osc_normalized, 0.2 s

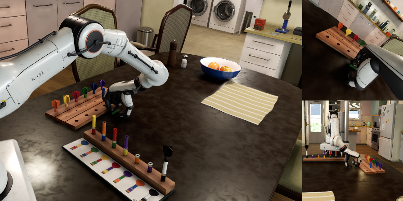R 617 384 3, -5 10 -99, -44 89 12, 13, tips 25 42 155, 24 91 156, 9 61 105, -14 57 94, -30 56 85. Camera 102 -638 659, 50 74 -45, 85 -51 11

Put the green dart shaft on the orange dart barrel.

[0.018, -0.030, -0.005, -0.056, -0.024, 0.000, 0.81, 0.000, 0.000, 0.000, 0.000, 0.000, 0.000, 0.000, 0.000, 0.000, 0.000, 0.000, 0.000, 0.000, 0.000, 0.000]
